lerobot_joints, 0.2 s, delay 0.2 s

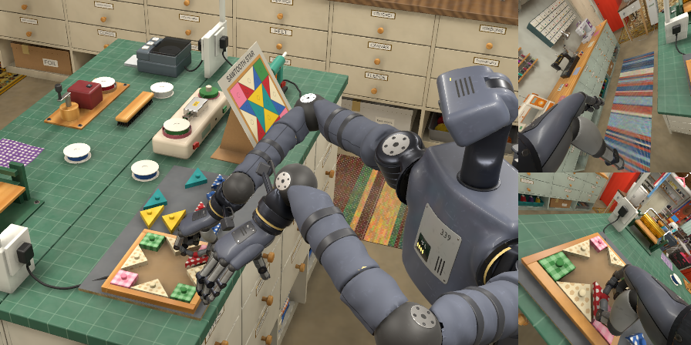R joints 62 79 -77 116 43 -63 72, 501 -405 902, 0 0 -100, 92 -38 0, 3, tips 18 34 106, 18 57 108, 6 45 63, -10 43 56, -22 42 51. L joints 105 17 -78 97 70 -98 76, 537 -7 1171, 0 0 -100, -100 0 0, 96, tips 15 12 123, 21 -106 124, 4 -106 125, -13 -107 122, -28 -104 102. Torso joints 694. Camera 851 926 2064, -30 -78 -56, -94 35 1
{"right_j1.pos": 61.9, "right_j2.pos": 79.1, "right_j3.pos": -77.0, "right_j4.pos": 115.6, "right_j5.pos": 43.2, "right_j6.pos": -63.2, "right_j7.pos": 71.5, "right_grip.pos": 3, "right_thumb_x.pos": 17.7, "right_thumb_y.pos": 33.6, "right_thumb_z.pos": 106.3, "right_index_x.pos": 18.4, "right_index_y.pos": 57.2, "right_index_z.pos": 108.2, "right_middle_x.pos": 6.3, "right_middle_y.pos": 45.1, "right_middle_z.pos": 62.6, "right_ring_x.pos": -10.0, "right_ring_y.pos": 43.3, "right_ring_z.pos": 55.7, "right_little_x.pos": -22.1, "right_little_y.pos": 42.3, "right_little_z.pos": 50.7, "left_j1.pos": 105.5, "left_j2.pos": 17.0, "left_j3.pos": -77.9, "left_j4.pos": 96.7, "left_j5.pos": 70.1, "left_j6.pos": -97.5, "left_j7.pos": 76.1, "left_grip.pos": 100, "left_thumb_x.pos": 15.1, "left_thumb_y.pos": 12.0, "left_thumb_z.pos": 123.1, "left_index_x.pos": 21.1, "left_index_y.pos": -105.7, "left_index_z.pos": 124.2, "left_middle_x.pos": 4.0, "left_middle_y.pos": -106.2, "left_middle_z.pos": 125.3, "left_ring_x.pos": -12.5, "left_ring_y.pos": -106.9, "left_ring_z.pos": 121.6, "left_little_x.pos": -28.1, "left_little_y.pos": -104.4, "left_little_z.pos": 102.2, "t1.pos": 693.6}

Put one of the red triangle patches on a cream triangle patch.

{"right_j1.pos": 60.2, "right_j2.pos": 79.0, "right_j3.pos": -77.8, "right_j4.pos": 115.7, "right_j5.pos": 41.1, "right_j6.pos": -61.6, "right_j7.pos": 73.0, "right_grip.pos": 0, "right_thumb_x.pos": 17.9, "right_thumb_y.pos": 41.4, "right_thumb_z.pos": 102.1, "right_index_x.pos": 20.4, "right_index_y.pos": 47.4, "right_index_z.pos": 102.2, "right_middle_x.pos": 6.3, "right_middle_y.pos": 45.1, "right_middle_z.pos": 62.5, "right_ring_x.pos": -10.3, "right_ring_y.pos": 42.6, "right_ring_z.pos": 55.9, "right_little_x.pos": -21.7, "right_little_y.pos": 42.3, "right_little_z.pos": 50.7, "left_j1.pos": 105.5, "left_j2.pos": 17.0, "left_j3.pos": -77.9, "left_j4.pos": 96.7, "left_j5.pos": 70.1, "left_j6.pos": -97.5, "left_j7.pos": 76.1, "left_grip.pos": 100, "left_thumb_x.pos": 15.1, "left_thumb_y.pos": 12.0, "left_thumb_z.pos": 123.1, "left_index_x.pos": 21.1, "left_index_y.pos": -105.7, "left_index_z.pos": 124.2, "left_middle_x.pos": 4.0, "left_middle_y.pos": -106.2, "left_middle_z.pos": 125.3, "left_ring_x.pos": -12.5, "left_ring_y.pos": -106.9, "left_ring_z.pos": 121.6, "left_little_x.pos": -28.1, "left_little_y.pos": -104.4, "left_little_z.pos": 102.2, "t1.pos": 693.7}
